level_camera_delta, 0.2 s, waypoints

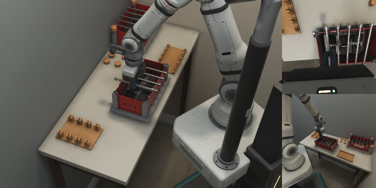R -26 1123 1091, 0 100 0, 38 0 93, 7. Base. Camera 1271, 0 73 68, 100 0 0

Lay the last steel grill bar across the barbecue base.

R500505500500500500493 B500500500
